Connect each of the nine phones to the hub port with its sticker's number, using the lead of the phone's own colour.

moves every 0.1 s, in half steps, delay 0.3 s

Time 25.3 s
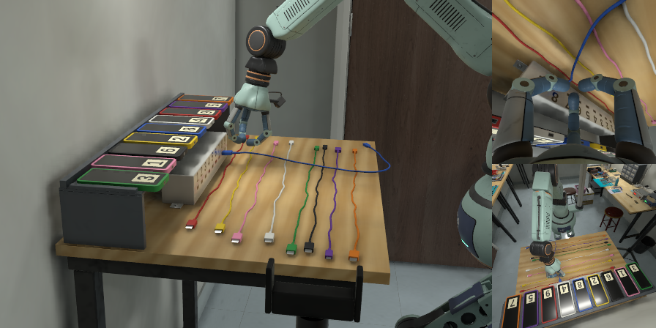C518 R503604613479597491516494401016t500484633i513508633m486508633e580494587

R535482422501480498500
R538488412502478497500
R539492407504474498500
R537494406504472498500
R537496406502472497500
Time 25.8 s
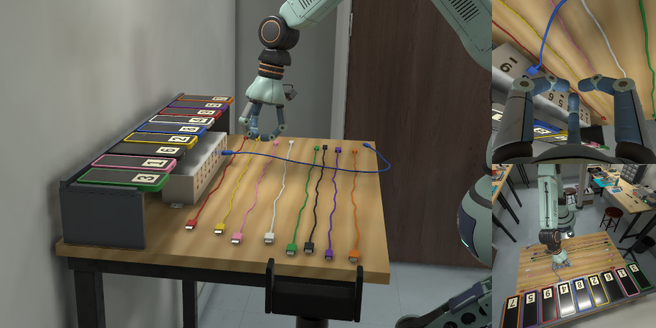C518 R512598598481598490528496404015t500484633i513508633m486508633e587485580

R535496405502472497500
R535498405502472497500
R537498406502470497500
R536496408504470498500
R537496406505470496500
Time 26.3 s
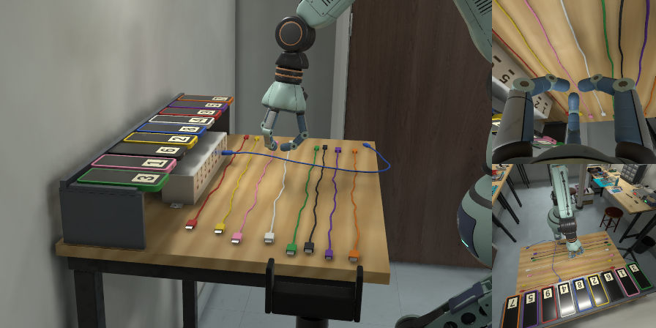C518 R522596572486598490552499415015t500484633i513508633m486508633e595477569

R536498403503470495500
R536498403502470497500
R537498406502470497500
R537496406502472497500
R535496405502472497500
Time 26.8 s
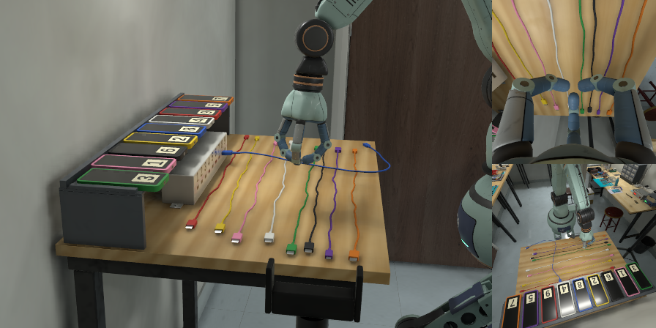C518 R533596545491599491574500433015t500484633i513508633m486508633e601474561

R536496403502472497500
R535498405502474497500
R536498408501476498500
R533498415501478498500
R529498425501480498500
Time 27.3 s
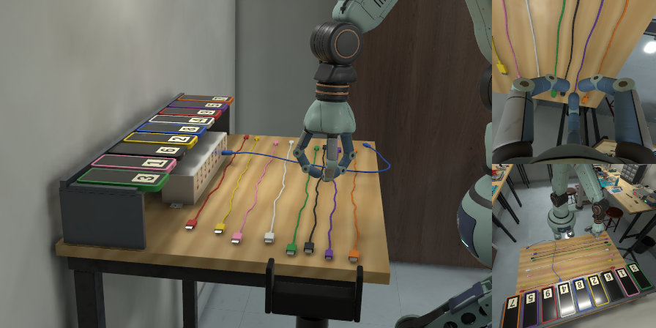C518 R543595519496600493590500456015t500484633i513508633m486508633e603473554

R523502436501484498500
R520506448501488498500
R515512462501492498500
R511518471500494500500
R507514483
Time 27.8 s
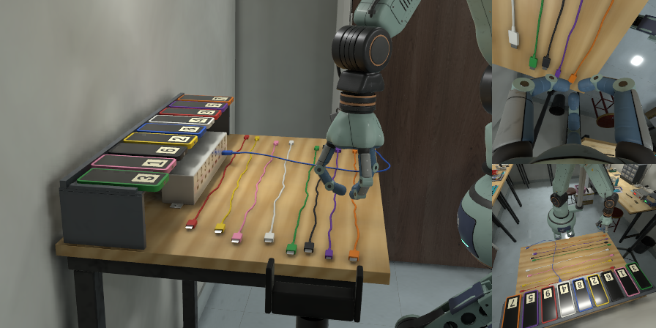C518 R551595498498600495596500473015t500484633i513508633m486508633e602474545

hold
hold
hold
hold
R499518504500498500500
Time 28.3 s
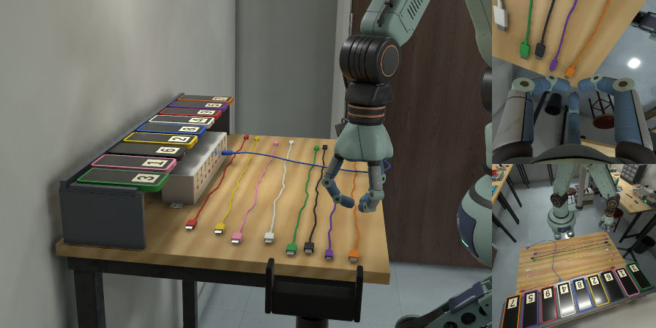C518 R554597493499600495597500477015t500484633i513508633m486508633e600476541

R500536507500494500500
R503550510498490499500
R506552509500488500500
R505548506500490500500
R502544504500494500500
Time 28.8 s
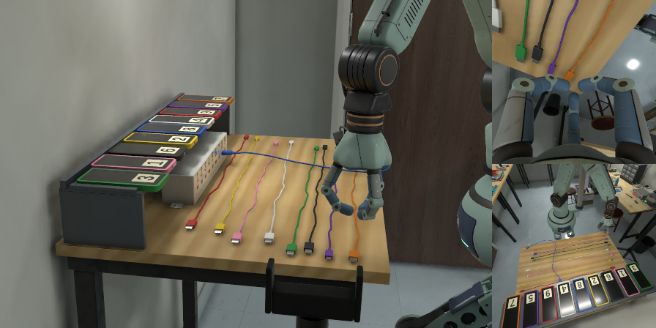C518 R554603494499600495598500480015t500484633i513508633m486508633e599477540

R500536503500496500500
R499530502
R500524500
R500518500
R502516501
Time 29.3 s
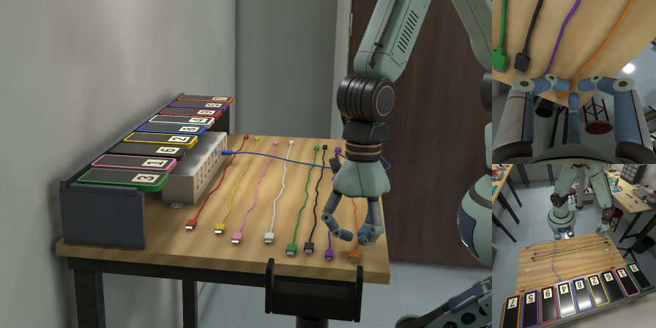C518 R555615495500600495599499487015t500484633i513508633m486508633e592482536

R500514500
hold
hold
Rt500504501i497498501m504498500
hold
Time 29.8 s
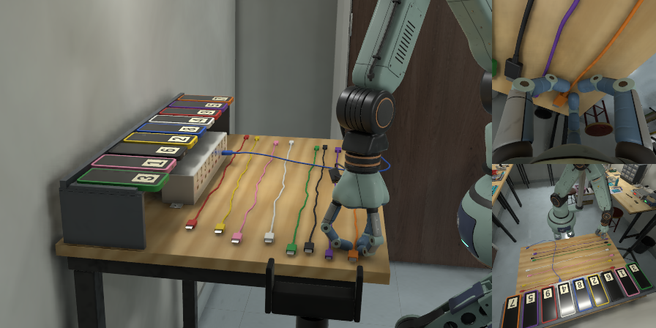C518 R555619495500600495599500487015t500485632i513508632m486508633e590485535

Rt500504501i497498501m504498500
Rt500504501i497498501m504498500
Rt500504500i497498501m504498500
Rt500504500i496498501m504497500
Rt500505500i496497500m504497500
Rt500501500i500499500m505497500
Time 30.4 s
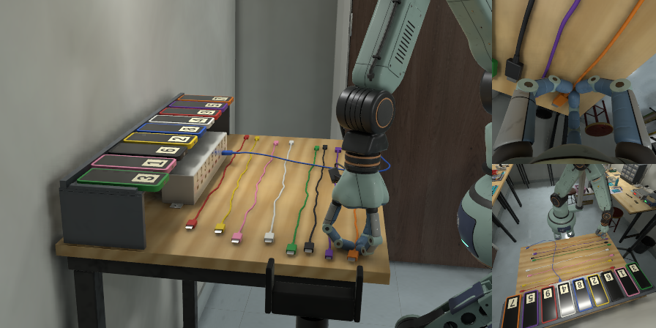C518 R555619495500600494599500487006t500489632i509506632m490506633e590485535

Rt500500499m505496499
Rt500502499i499499499m502498498
Rt500508495i491494493m509494492
Rt500514490i483490486m516491485
Rt500518487i478487480m521487479
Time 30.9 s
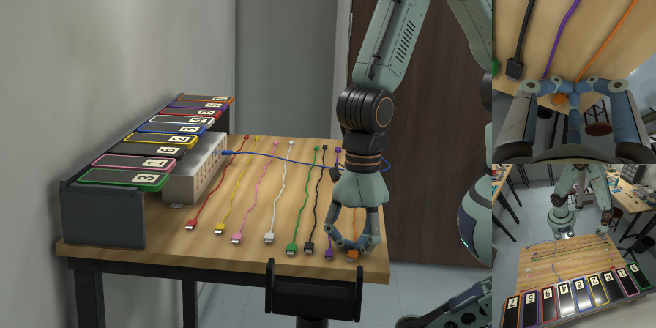C518 R555618495500600494599500487003t500490633i509505633m494504634e590485535

Rt500517487
Rm519487480
hold
hold
hold
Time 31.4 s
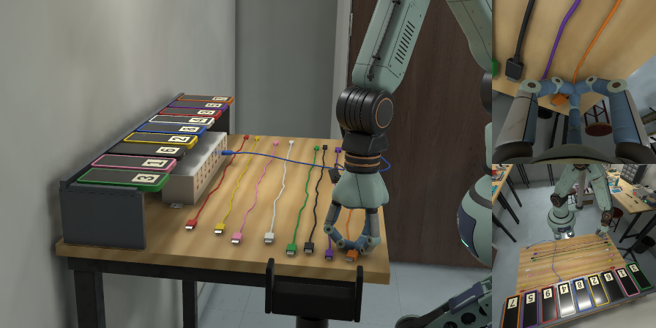C518 R555619495499600494599500487000t500493632i507504632m495504632e590485535

R502498501
R502492501
R500484500i480489481
R500478500
R500474500t500515489i482490484m518488482
R500472500t500514490m517488483
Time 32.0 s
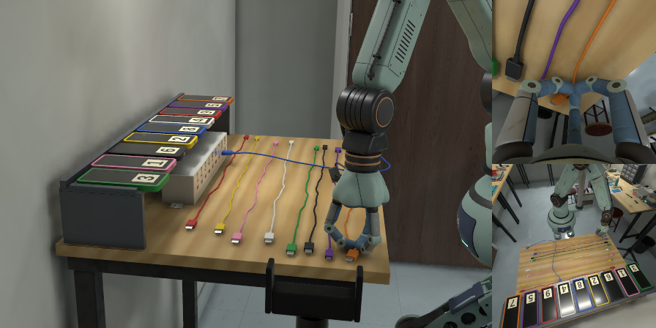C518 R555618495500600494599500487000t500493632i507504632m495504632e590484535

R500482500t500514489m517488482
R500494500t500515488i482489483m518487481
hold
Rt500516487i481489482m519487480
hold
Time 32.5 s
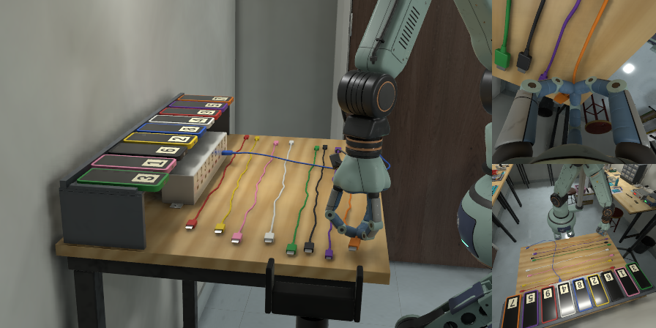C518 R555612495500600494599500487000t500492633i507504632m495505633e594481537

Rt500517486i481489481
Rm520486479
Ri480488481
hold
hold
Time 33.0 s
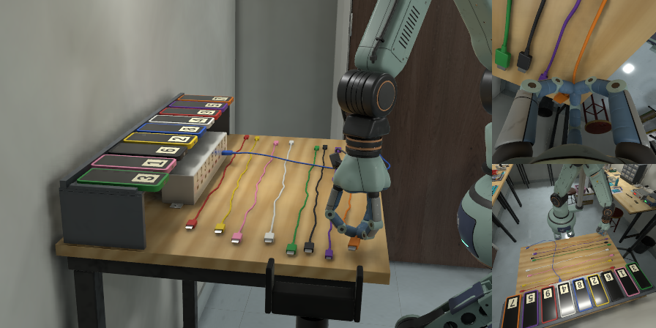C518 R555612495500600494599500487000t500492633i506504632m495505633e594481537

hold
hold
hold
R489492502500502500500
R475484504
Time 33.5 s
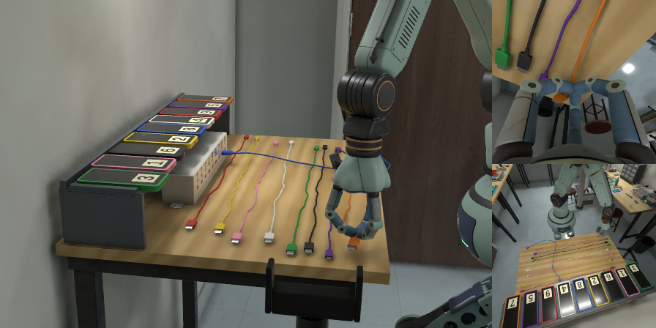C518 R555612495500600494599500487000t500492633i506504632m496505633e594481537

R467478509500506500500
R462476515499512502500
R452472530500516503500
R443470546500520503500
R441474563500524503500
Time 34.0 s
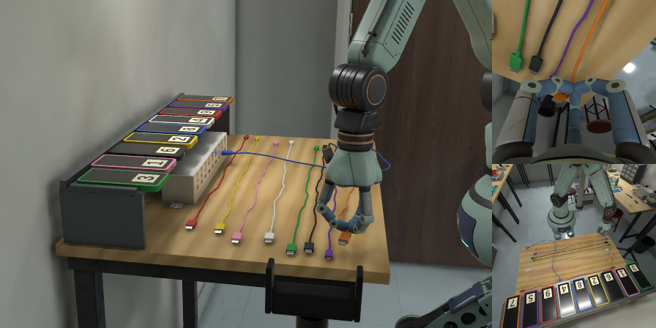C518 R550609496499600494599500484000t500492634i506504632m496504633e593481539

R440478578499528504500t500518485
R446484587499530504500
R450486592499532504500
R457490592500534503500
R459492596500534503500
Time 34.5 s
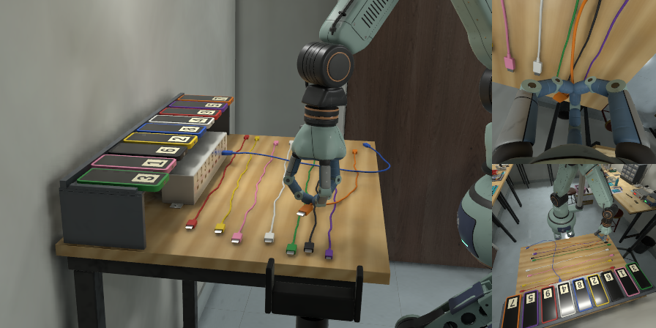C518 R535602510496600494593502464000t500492634i506504632m496504633e593480546

R465496598501532506500
R470500601501534506500
R479502603500534503500
R483506603500532503500
R488508604502532504500
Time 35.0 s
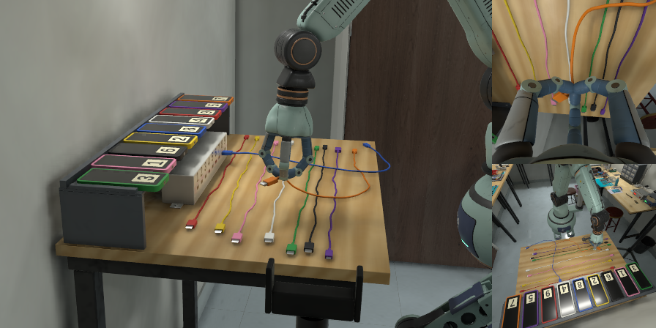C518 R522599537491599495578504437000t500492634i506504632m496504633e592479556

R492510605502532504500
R495510601500528503500
R495510604500526503500
R494512606500520503500
R493512603500514503500
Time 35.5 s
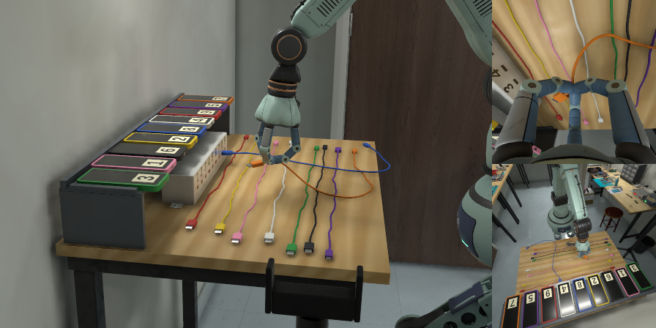C518 R518601565487599499554506416000t500492634i506504632m496505633e590480565

R490512598
R484516592
R477518574
R473522559
R471520538
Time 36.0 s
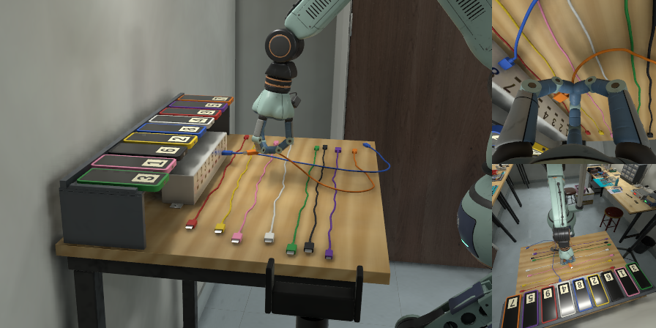C518 R516604594485599500539506408000t500492634i506504632m496505633e587484575

R471518524
R475518512
R479516505
R487508501
hold
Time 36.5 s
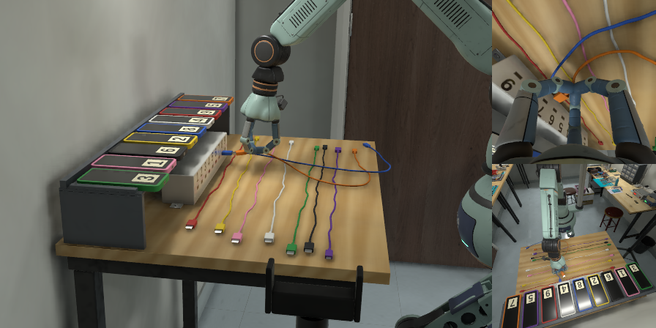C518 R508609609485599501540506408000t500492634i506503632m496505633e580492582

hold
hold
hold
hold
R490502497497500505500
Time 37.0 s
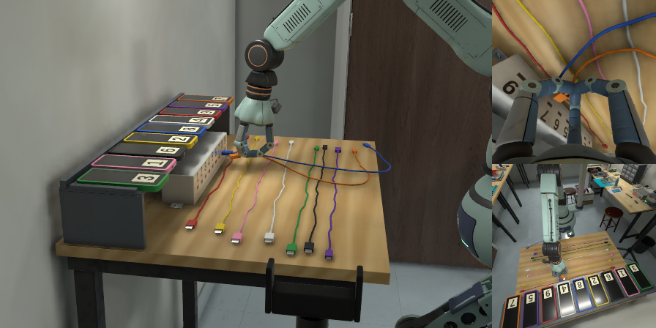C518 R505612609485599501540507408000t500492634i506503632m496505633e578495583

R481502496496498509500
R482502497497498508500
R488500499
R492500501
R494500501
R494500501
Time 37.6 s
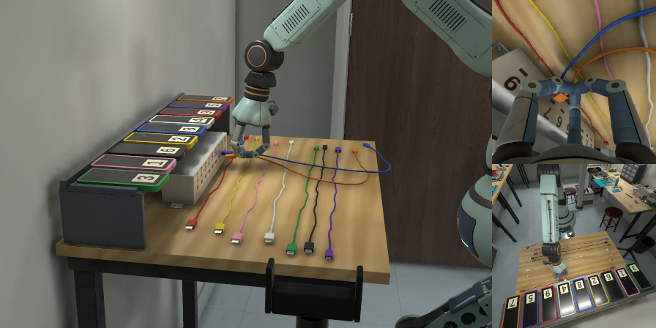C518 R502612609480598499540507409000t500492634i506503632m496505633e577495584

R493500500
R495500497500508500500
R497502493499518502500
R497502490500522503500
R498502489500524503500
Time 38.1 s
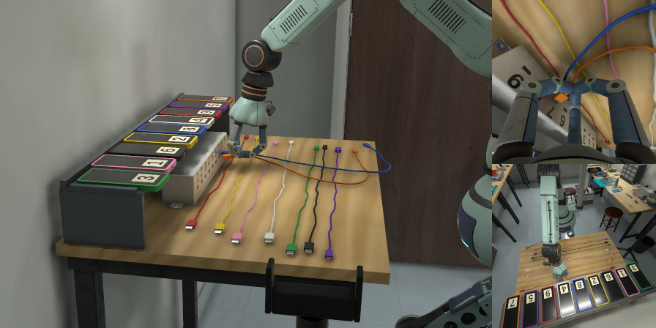C518 R501612609480598498540507409000t500492634i506504632m496504633e576496584

R496500488500524503500
R494500488500522503500
R493500490500524503500
R491500491500522503500
R492500494500514500500
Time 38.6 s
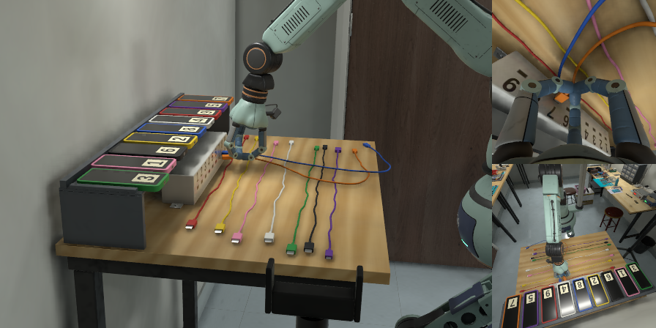C518 R500612606478598502521507402000t500492634i507503632m496504632e577495582

R494500498500504500500
hold
hold
R490498500
R486496500
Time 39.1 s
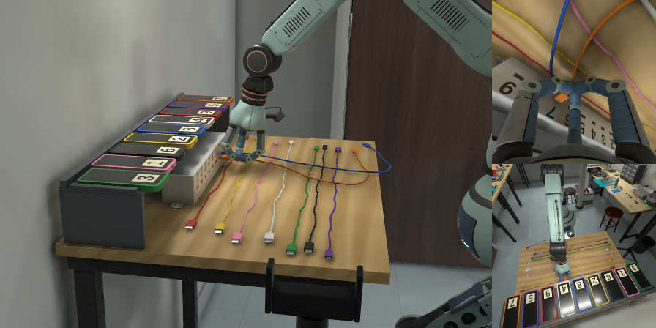C518 R500612604478597505506507400000t500492634i507503632m496504632e576495580

R483496503
R480498503
R480498503
R479498502
R483500503
